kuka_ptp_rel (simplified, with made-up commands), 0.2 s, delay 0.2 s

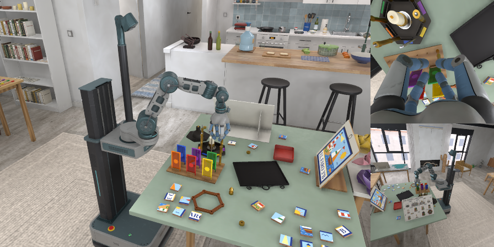R joints 22 -46 22 90 -1 69 83, 587 103 995, -1 0 -100, 52 -85 0, 29, tips 0 -24 157, 24 0 158, 0 24 157, -23 0 158. Torso joints 587. Base. Camera 950 -1283 1801, -34 82 -45, 92 38 0

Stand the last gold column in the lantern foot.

PTP_REL {A1 0.20, A2 0.17, A3 0.99, A4 0.50, A5 -0.07, A6 -1.49, A7 -0.30}
GRIP(28.7)
